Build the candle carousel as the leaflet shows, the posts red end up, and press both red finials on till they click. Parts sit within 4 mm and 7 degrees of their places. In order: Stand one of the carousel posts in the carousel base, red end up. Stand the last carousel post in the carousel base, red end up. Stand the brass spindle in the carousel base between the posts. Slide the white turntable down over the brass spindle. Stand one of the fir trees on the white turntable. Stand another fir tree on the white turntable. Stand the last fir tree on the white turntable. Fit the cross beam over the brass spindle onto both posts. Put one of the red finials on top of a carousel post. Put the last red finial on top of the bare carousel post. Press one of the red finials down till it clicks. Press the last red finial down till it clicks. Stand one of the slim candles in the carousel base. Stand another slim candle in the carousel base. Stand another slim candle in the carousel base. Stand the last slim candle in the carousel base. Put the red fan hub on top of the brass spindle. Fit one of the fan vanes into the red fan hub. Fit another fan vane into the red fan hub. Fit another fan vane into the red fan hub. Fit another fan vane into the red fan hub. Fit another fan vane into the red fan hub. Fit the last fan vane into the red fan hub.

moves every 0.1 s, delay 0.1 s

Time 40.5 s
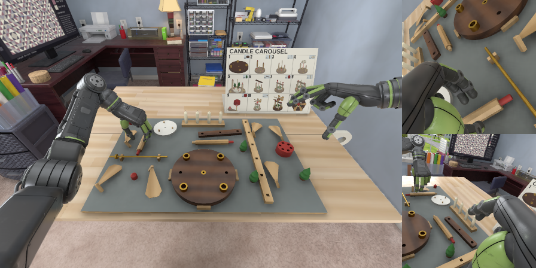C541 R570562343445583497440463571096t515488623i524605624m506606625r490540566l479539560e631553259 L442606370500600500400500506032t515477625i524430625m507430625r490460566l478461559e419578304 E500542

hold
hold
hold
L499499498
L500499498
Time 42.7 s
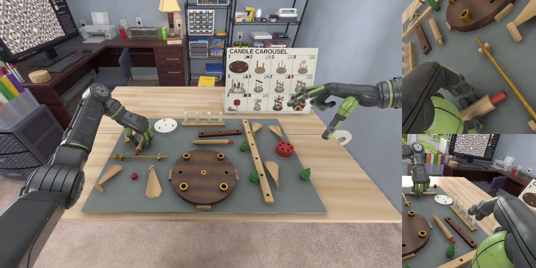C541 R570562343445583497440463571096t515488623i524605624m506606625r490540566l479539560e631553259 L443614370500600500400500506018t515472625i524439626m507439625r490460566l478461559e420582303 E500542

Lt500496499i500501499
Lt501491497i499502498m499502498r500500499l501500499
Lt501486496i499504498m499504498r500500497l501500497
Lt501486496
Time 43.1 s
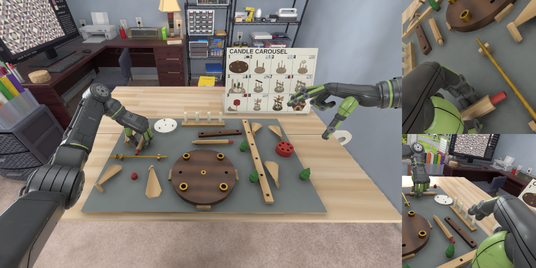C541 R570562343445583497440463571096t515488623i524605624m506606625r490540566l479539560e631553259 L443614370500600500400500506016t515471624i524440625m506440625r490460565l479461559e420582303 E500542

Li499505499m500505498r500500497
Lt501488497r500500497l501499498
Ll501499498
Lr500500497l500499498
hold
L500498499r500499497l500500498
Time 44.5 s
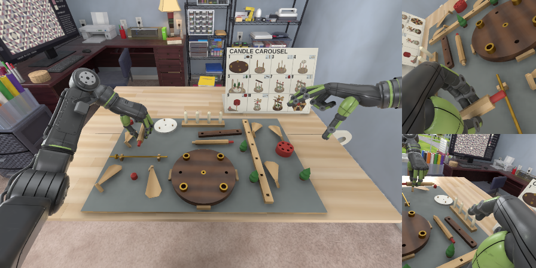C541 R570562343445583497440463571096t515488623i524605624m506606625r490540566l479539560e631553259 L450595362509599494401508485015t515470624i523440625m506440625r490458556l478458551e412582300 E500542

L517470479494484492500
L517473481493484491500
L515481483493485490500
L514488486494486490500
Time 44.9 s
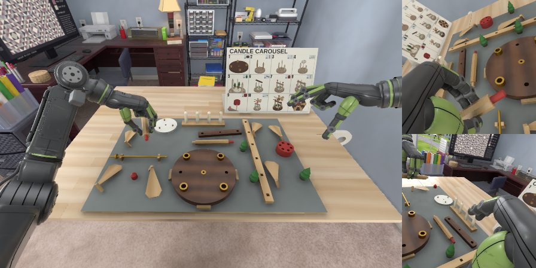C541 R570562343445583497440463571096t515488623i524605624m506606625r490540566l479539560e631553259 L458582353523597489409517461015t515470624i523440625m506440625r490458556l478458551e407584296 E500542

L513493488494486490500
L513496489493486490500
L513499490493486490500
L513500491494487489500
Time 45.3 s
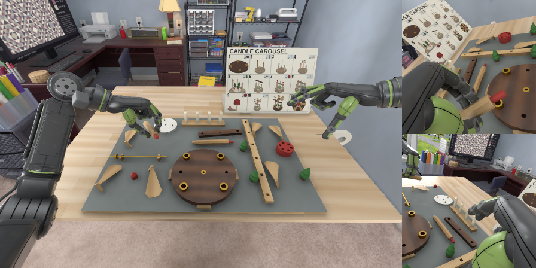C541 R570562343445583497440463571096t515488623i524605624m506606625r490540566l479539560e631553259 L465580348540591486423525441015t515470624i523440625m506440625r490458556l478458551e406591291 E500542

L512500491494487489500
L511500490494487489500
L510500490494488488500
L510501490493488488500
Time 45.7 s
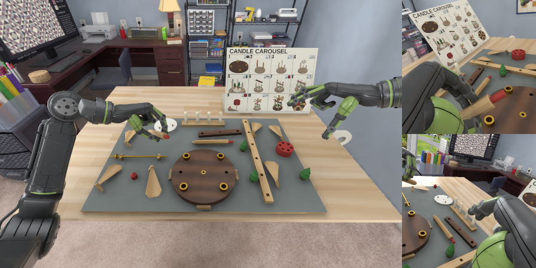C541 R570562343445583497440463571096t515488623i524605624m506606625r490540566l479539560e631553259 L471580345557581488442530425015t515470624i523440625m506440625r490458556l478458551e407599284 E500542

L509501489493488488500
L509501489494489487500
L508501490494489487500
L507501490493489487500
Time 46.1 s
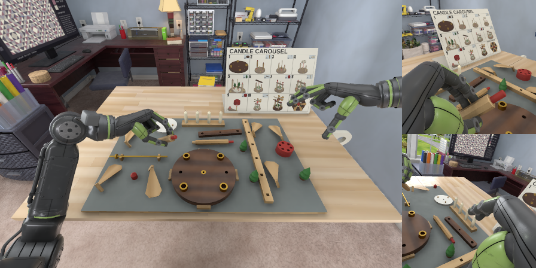C541 R570562343445583497440463571096t515488623i524605624m506606625r490540566l479539560e631553260 L477580341573567492462531413015t515470624i523440625m506440625r490458556l478458551e409608276 E500542

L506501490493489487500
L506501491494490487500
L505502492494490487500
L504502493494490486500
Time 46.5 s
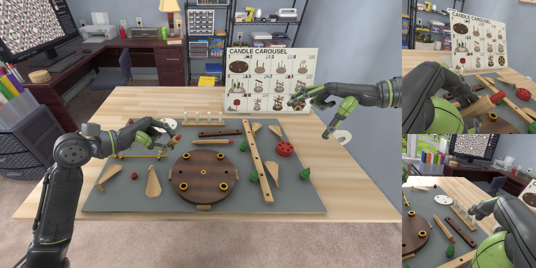C541 R570562343445583497440463571096t515488623i524605624m506606625r490540566l479539560e631553260 L480580337586551499483527405015t515470624i523440625m506440625r490458556l478458551e414616266 E500542

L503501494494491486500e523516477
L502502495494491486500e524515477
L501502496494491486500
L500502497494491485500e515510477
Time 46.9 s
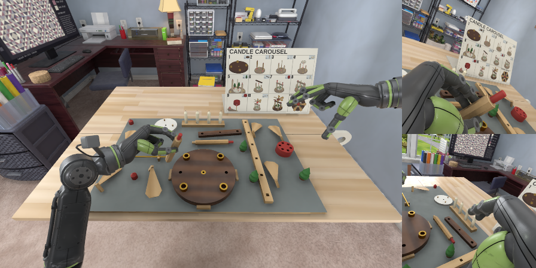C541 R570562343445583497440463571096t515488623i524605624m506606625r490540566l479539560e631553260 L482580336594532509503519402015t515470624i523440625m506440625r490458556l478458551e423623256 E500542

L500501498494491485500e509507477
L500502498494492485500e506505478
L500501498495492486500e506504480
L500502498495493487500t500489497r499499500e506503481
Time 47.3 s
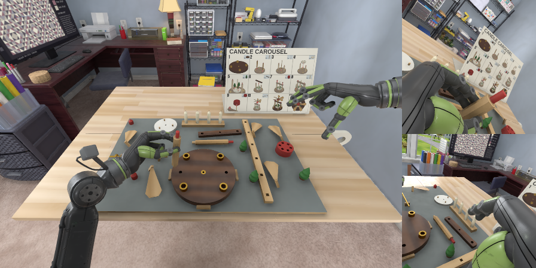C541 R569562344445583497440463571096t515488623i524605624m506606625r490540566l479539560e631553260 L482580336598511519519507402015t515470624i523440625m506440625r490458556l478458551e428627246 E500542

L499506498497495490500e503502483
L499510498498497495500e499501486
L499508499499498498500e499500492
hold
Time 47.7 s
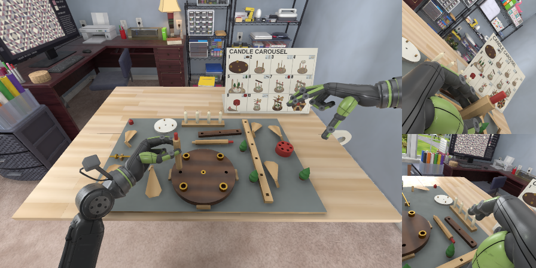C541 R569562344445583497440463571096t515488623i524605624m506606625r490540566l479539560e631553260 L482583336597500526526500403015t514470624i523440625m506440625r490457556l478458551e429628239 E500542

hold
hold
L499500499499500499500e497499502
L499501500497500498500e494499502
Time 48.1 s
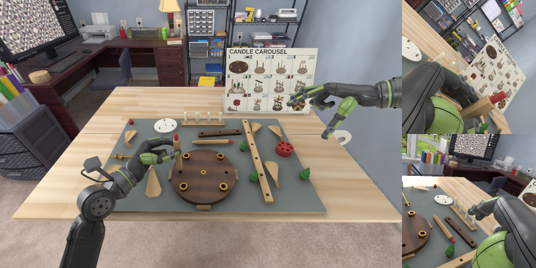C541 R569562344445583497440463571096t515488623i524605624m506606625r490540566l479539560e631553260 L483584336596500526526500404015t514470624i523440625m506440625r490457556l478458551e429628238 E500542

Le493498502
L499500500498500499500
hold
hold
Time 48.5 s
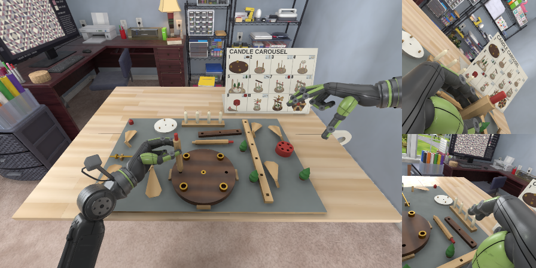C541 R569562344445583497440463571096t515488623i524605624m506606625r490540566l479539560e631553260 L483584336596499526526496404015t514470624i523440625m506440625r490457556l478458551e427627238 E500542

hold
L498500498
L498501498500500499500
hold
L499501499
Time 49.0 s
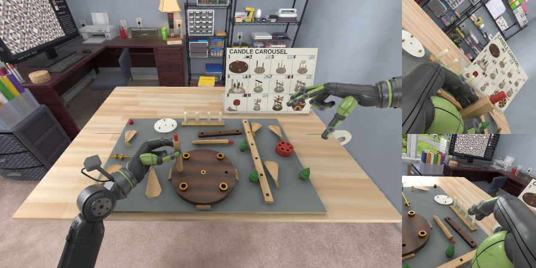C541 R569562344445583497440463571096t515488623i524605624m506606625r490540566l479539560e631553260 L482585336596498526526495404015t514470624i523440625m506440625r490457556l478458551e427627238 E500542

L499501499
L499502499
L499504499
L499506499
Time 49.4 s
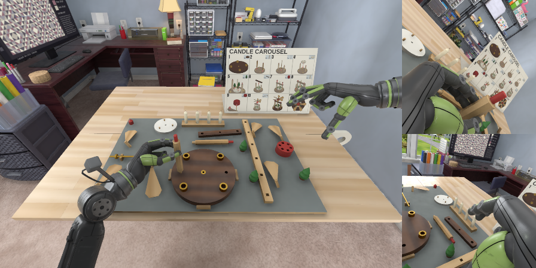C541 R569562344445583497440463571096t515488623i524605624m506606625r490540566l479539560e631553260 L482585336596498526526495404015t514470624i523440625m506439625r490457556l478458551e427627237 E500542

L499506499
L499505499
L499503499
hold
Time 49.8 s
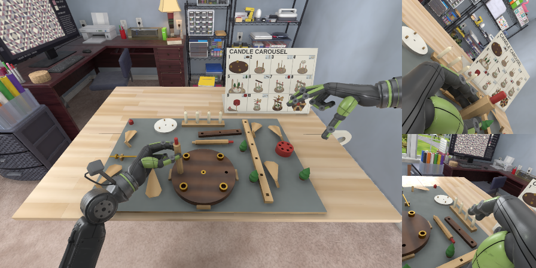C541 R569562344445583497440463571096t515488623i524605624m506606625r490540566l479539560e631553260 L482588336596498526526495404015t514470624i523440625m506439625r490457556l478458551e426627236 E500542

hold
Lt501495499i500503499m500503499
Lt499500500i499500500m500501500
Lt500502500i500498500m500498500
Lt500504500i500496500m500496500
Lt500507500i500490500m500491500r500501502l500501501
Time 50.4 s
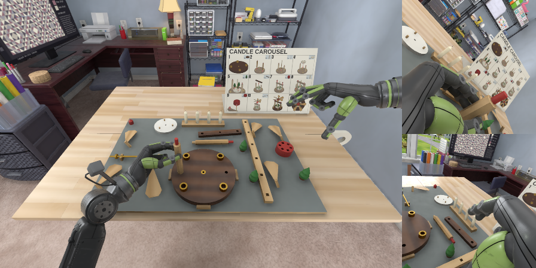C541 R569562344445583497440463571096t515488623i524605624m506606625r490540566l479539560e631553260 L482589336596498526526495404017t514471625i523439625m506439625r490457556l478458551e426627235 E500542

Lt500506500r501503503l501502505
Lt500503500i500494500r500502506l500501504
Lt501500500r500501504l501502504
Lr500500503l500501504
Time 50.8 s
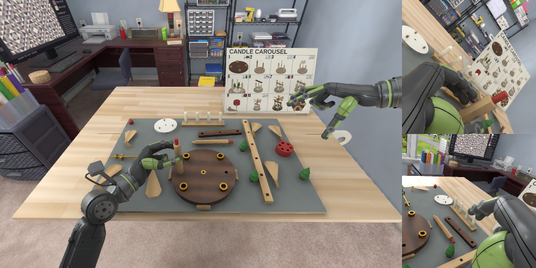C541 R569562344445583497440463571096t515488623i524605624m506606625r490540566l479539560e631553260 L482589336596498526526495404032t514477624i523430625m506430625r490460559l478460554e426627235 E500542

Lr500500502l501501504
Lr500500502l500499503
Lr500500502l500500502
Lr500500502l500500501
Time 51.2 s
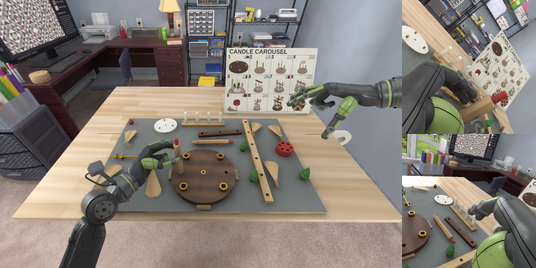C541 R569562344445583497440463571096t515488623i524605624m506606625r490540566l479539560e631553260 L482589336596498526526495404032t515477625i523430625m506430625r490460563l479461559e426627235 E500542

R493501502500502499500t500511501i500486501m500488500 L492499497r500500502
R482506509499506496500 L481499494500501500500
R471510515497509492500t500513501i500487500m500488500 L473496494501502503500r500500501
R464514519497512490500t500512500i500489500m500488500 L472492498504504507500
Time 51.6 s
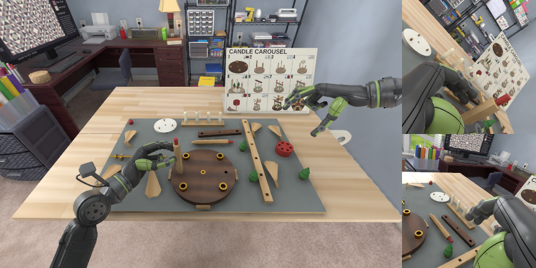C541 R564564347448586499443466575081t515498624i524592626m506596625r490540566l479539560e630553262 L477588335597499525525495403032t515477625i523430625m506430625r490460565l478461560e421626234 E500542

R462518521497514489500t500513500i500488500m500488500 L475488502507506511500
R463521521497514489500t500512500i500488500m500488500 L478486505508508513500
R465523521497514489500t500511500i500489500m500488500e483494532 L480485505508508513500
R466526520497514489500t500511500i500488500m500488500e479493534 L481484505508508514500
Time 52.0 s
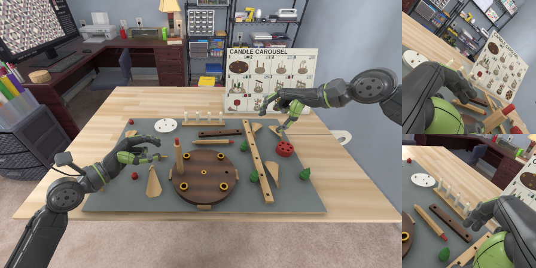C541 R550573356463593503455479587053t515512624i524578625m506582625r490540566l479539560e625552274 L467584336598514516515509402032t515477625i523430625m506430625r490460566l478461560e404618239 E500542

R466526519497514489500t500510500i500495500m500488500 L481484504508508514500
R466527519497514489500t500509500i500494500m500495500 L481484504508508514500
R466527519497514489500t500503500m500496500 L481484504509508514500
R467528519497514489500t500503500 L482485504509509513500
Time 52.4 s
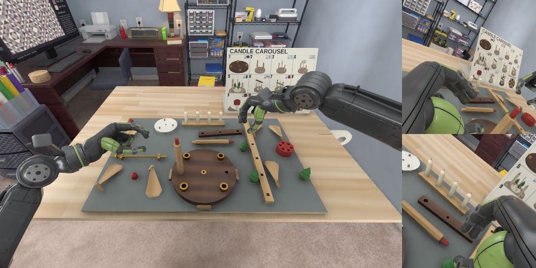C541 R535585365479598504471490595031t515524625i524569626m506570626r490540566l479539560e614550290 L459578337594533507500523403032t515477625i523430625m506430625r490460566l478461560e393608247 E500542

R470529517497514489500t500503499i500498499m500496499r500500499 L482485504508509513500
R476531513497513490500t500500499i500499500m500499500r500501500 L483484504508508514500
R483529509497511492500t500501500i500501500r501500500 L483484504508508514500
R490523506498508494500i500501500r500500501 L484484503508509513500
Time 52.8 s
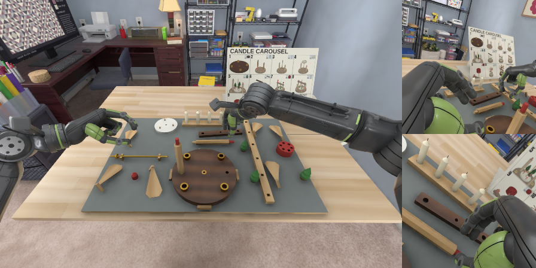C541 R524599372495600501490498599026t515526624i524567625m506567625r490540566l479539560e596552304 L451573339586552501481533407032t515477625i523430625m506430625r490460566l478461560e387599255 E500542

R495513503499505496500r500499500 L484485503508509513500
Rr499500500 L484485503508509514500
L484484503508509514500
L484484503509509513500
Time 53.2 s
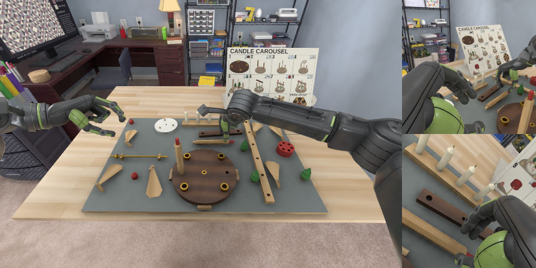C541 R521604373500600500496500600027t515526624i524568625m506567625r490540566l479539560e589554308 L443567341573568497461538416032t515477625i523430625m506430625r490460566l478461560e384591263 E500542

L485486503508508512500
L487488502506507511500
L490490501505506509500
L494493501504504506500
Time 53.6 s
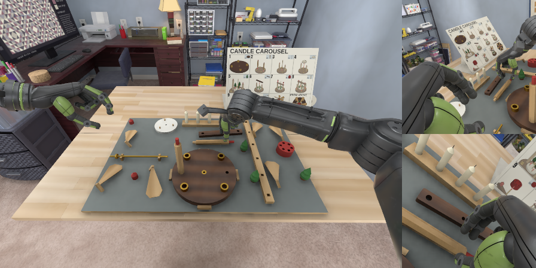C541 R521604373500600500496500600027t515526624i524568625m506567625r490540566l479539560e589554308 L435563343560580497445538426032t515477625i523430625m506430625r490460566l478461560e383582270 E500542

L497495500502502504500
hold
hold
hold
